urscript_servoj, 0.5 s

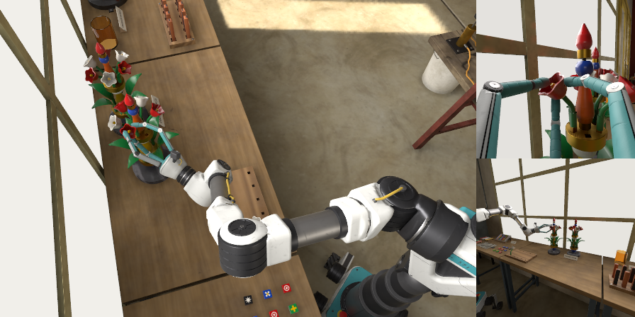R joints 106 29 117 111 38 -67 -18, 219 -932 324, 2 -97 23, -84 -14 -52, 26, tips 0 -17 199, 16 11 199, -19 11 199. Torso joints 402. Base. Camera 535 -295 1289, -40 -29 -87, -60 80 1
servoj([1.8567, 0.4981, 2.0354, 1.9342, 0.6594, -1.1612, -0.3154])
rq_move(217)
set_thumb([0.000, -0.017, 0.199])
set_index([0.016, 0.011, 0.199])
set_middle([-0.019, 0.011, 0.199])
set_torso([0.402])
set_base([0.000, 0.000, 0.0000])

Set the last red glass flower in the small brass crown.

servoj([1.8514, 0.4986, 2.0394, 1.9340, 0.6564, -1.1578, -0.3173])
rq_move(212)
set_thumb([0.000, -0.018, 0.199])
set_index([0.017, 0.011, 0.199])
set_middle([-0.020, 0.011, 0.199])
set_base([0.000, 0.000, -0.0001])
